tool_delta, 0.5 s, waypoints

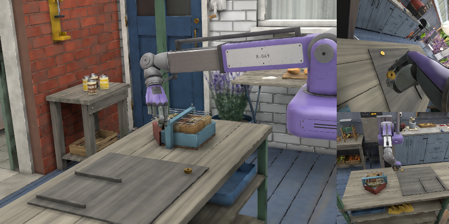R -46 527 1695, 0 100 0, 17 0 -99, 18, tips 15 30 122, 24 64 123, 5 63 122, -8 29 64, -17 31 56. Base. Camera 674, -1 28 96, 100 5 0

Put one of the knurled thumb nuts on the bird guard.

R536399486504498495485t502512496i499493498m500495498r500500499l501500501 B500500500
